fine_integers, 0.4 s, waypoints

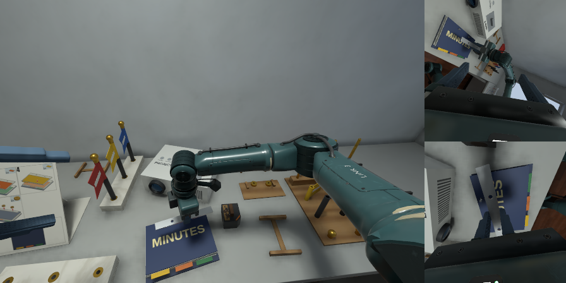R 443 -75 111, 5 6 -100, -100 0 -5, 21. L 383 136 382, 32 -80 -50, 19 -47 86, 110. Base. Head -22 34. Camera 112 -33 605, 77 -31 -56, -37 -93 0
44271,-7487,11079,-21688,21656,138,2105,38349,13601,38192,20680,4053,2249,10969,0,0,0,-3779,5927

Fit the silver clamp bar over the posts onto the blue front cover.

43200,-750,7554,-21226,23044,89,0,38332,13593,38159,20677,4052,2245,10969,-4,7,0,-3775,5927
